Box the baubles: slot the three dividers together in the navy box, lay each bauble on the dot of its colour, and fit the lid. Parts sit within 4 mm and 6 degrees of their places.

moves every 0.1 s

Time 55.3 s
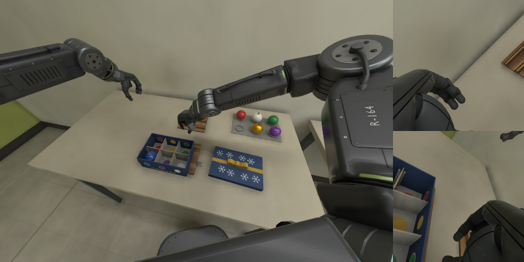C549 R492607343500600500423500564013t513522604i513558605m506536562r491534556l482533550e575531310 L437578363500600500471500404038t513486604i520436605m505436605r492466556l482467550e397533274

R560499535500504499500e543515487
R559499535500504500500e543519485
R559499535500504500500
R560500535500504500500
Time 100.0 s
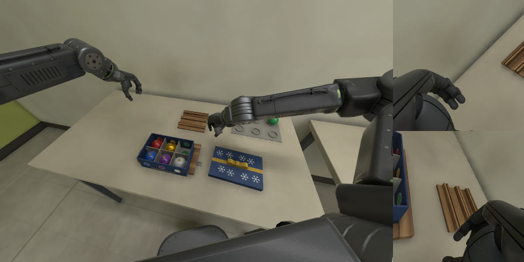C549 R522607339499600500447500585014t512521604i513558606m505537562r492534555l482532550e600537298 L437578364500600500471500404038t513486604i520436605m505436605r492466556l482467550e396533274

R566499528500497499500e543525463
R566499528501497499500e535522465
R566499529501496500500
R567499529501496500500
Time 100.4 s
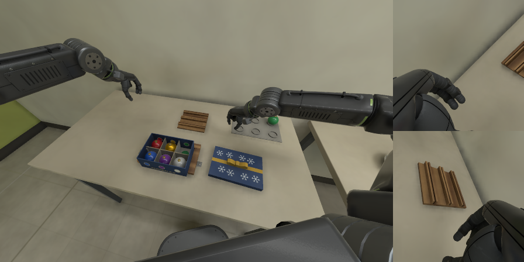C549 R544607349499600500444500583014t512521604i513558606m505537562r492534555l482532550e614545286 L437578364500600500471500404038t513486604i520436605m505436605r492466556l482467550e396533274

R566499529500496500500
R566499528500496499500
R566499528501496499500
R566499528501496499500
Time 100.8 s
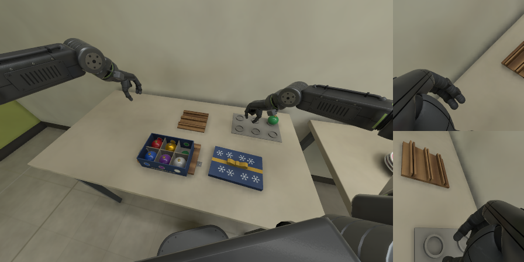C549 R566607359499600499441500580014t512521604i513558606m505537562r492534555l482532550e619549279 L437578364500600500471500404038t513486604i520436605m505436605r492466556l482467550e396533274

R566498528501496499500e499502502
R565499528501496499500e496501507
R565498528501496499500e492501514
R564501528501496499500e488504520
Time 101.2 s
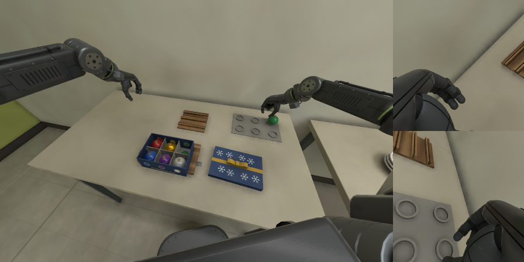C549 R589607369499600500437500578014t512521604i513558606m505537562r492534555l482532550e618550280 L437578364500600500471500404038t513486604i520436605m505436605r492466556l482467550e396533274

R561503527501496499500e483507528
R547510521e482507525
R531515513e485508520
R516512506e491508513
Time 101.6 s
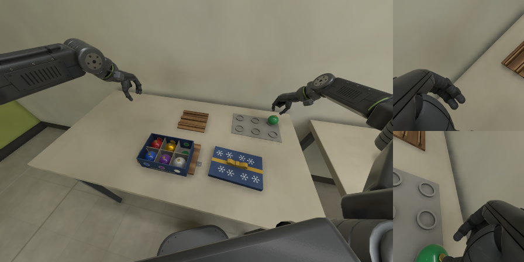C549 R604611376499600500435500576014t512521604i513558606m505537562r492534555l482532550e613552287 L437578364500600500471500404038t513486604i520436605m505436605r492466556l482467550e396533274

Re494504508
hold
hold
hold
hold
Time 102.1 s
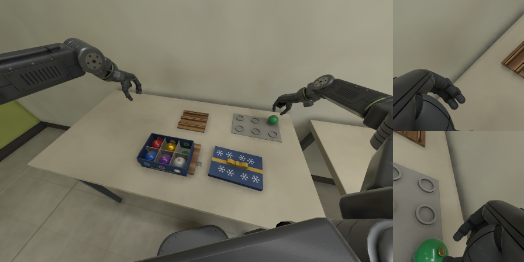C549 R605612377500600500435500576014t512521604i513558606m505537562r492534555l482532550e612553289 L437578364500600500471500404038t513486604i520436605m505436605r492466556l482467550e396533274

hold
hold
R497499498
hold
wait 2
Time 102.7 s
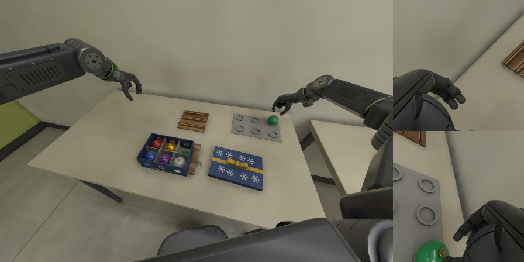C549 R605612377500600500435500576014t512521604i513558606m505537562r492534556l482532550e612553288 L437578364500600500471500404038t513486604i520436605m505436605r492466556l482467550e396533274

R499506498t500502500i500496499
R499512498t500505500i500493499
R499516498i500494500
R499514499t500504500i500496500
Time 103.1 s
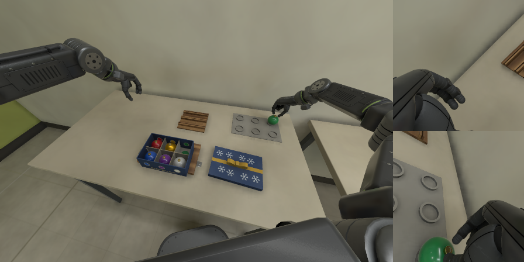C549 R605616376500600500435500576006t512525604i513552605m505537563r492534556l482532550e612554289 L437578364500600500471500404038t513486604i520436605m505436605r492466556l482467550e396533274

R499509499t500504500i500495500
Rt500504500i501495500
Rt500504500i501495500
R500501498t500499500i501494500
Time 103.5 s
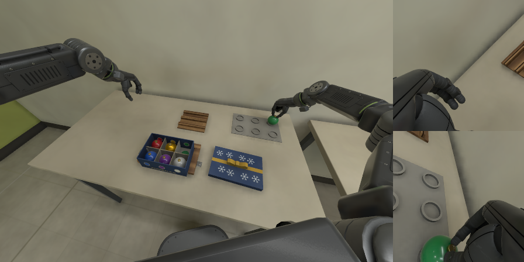C549 R605617377500600500435500576003t513527605i513549606m505537563r492534555l482532550e612555289 L437578364500600500471500404038t513486604i520436605m505436605r492466556l482467550e397533274

Rt500502499
R500499499t501508498i501493497m500500499r500500499
R500488499t501511497i501492496m500500497r500500497l500500498
R499474498l501500498
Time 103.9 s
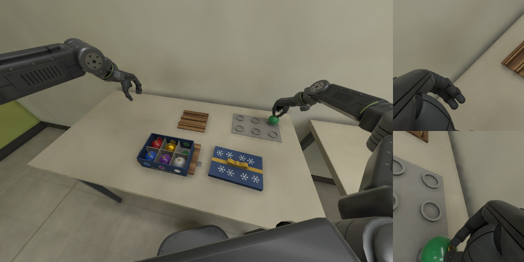C549 R605615376500600500435500576002t513528605i513548606m505537561r492534554l482532548e612555289 L437578364500600500471500404038t513486604i520436605m505436605r492466556l482467550e396533274

R493455496t501510497i502491497m500500497l501500498
R485445492m500500497r500500498l501501498
R469453485r500500498l500500498
R453468479i501490497m500500497r500500498l500500498e512486480
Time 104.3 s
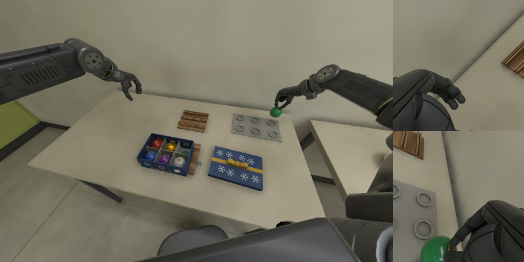C549 R599600374500600500435500576001t513528604i514548606m505537557r492534551l483533546e615550285 L437578364500600500471500404038t513486604i520436605m505436605r492466556l482467550e396533274

R441484474
R436493472m500500498r500501498l500501499
R434498471
R434499471
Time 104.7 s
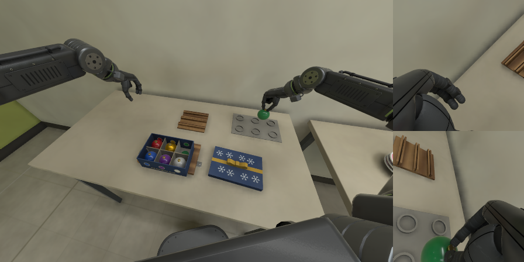C549 R578598365501600501435500576001t513528604i514548606m505537555r492535549l482534545e619548279 L437578364500600500471500404038t513486604i520436605m505436605r492466556l482467550e396534274

R433500471e498494502
R433500471m500500499r499501499l500501499e495492507
R433500471e492489511
R434500470
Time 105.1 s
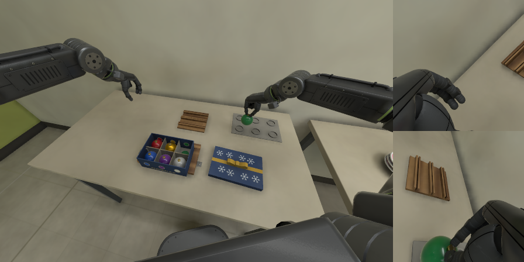C549 R556598356501600501435500576001t513528604i514548606m505537554r491535548l482534544e618545280 L437578364500600500471500404038t513486604i520436605m505436605r492466556l482467550e396533274

R434500470
R434500471
R434500471
R434500471e471484531
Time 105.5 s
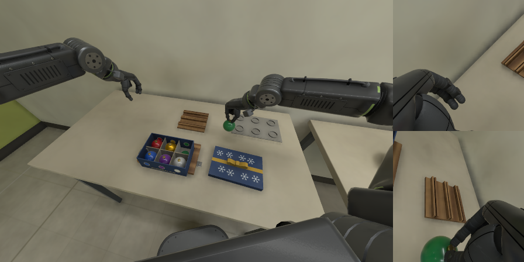C549 R534598346501600500435500576001t513528604i514548606m505537554r491535548l482535544e612541287 L437578364500600500471500404038t513486604i520436605m505436605r492466556l482467550e397533274

R434500471e467484533
R434500471e460484535
R435500471e456487535
R435500471e452488534
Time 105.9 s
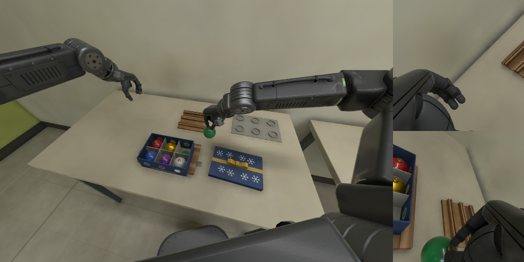C549 R512598337501600500435500576001t513528604i514548606m505537554r491535548l482535544e600536298 L437578364500600500471500404038t513486604i520436605m505436605r492466556l482467550e397533274

R436500471e448490532
R438500472e446492529
R448500476e451495523
R460500482e462497516
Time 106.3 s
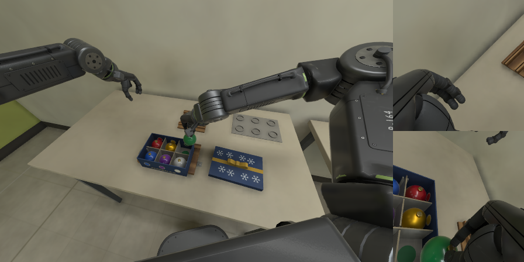C549 R492598328501600500435500576001t513528604i514548606m505537554r491535548l482535544e582533308 L437578364500600500471500404038t513486604i520436605m505436605r492466556l482467550e397533274

R477500489
hold
R497499497
R500499499500500501500
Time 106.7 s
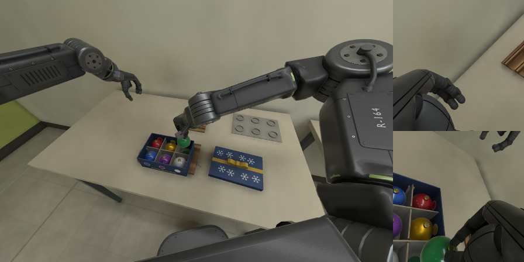C549 R488598327500600500435500576001t513528604i514548606m505537554r491535548l482535544e576532310 L437578364500600500471500404038t513486604i520436605m505436605r492466556l482467550e397533274

hold
hold
R499506499
R498513499
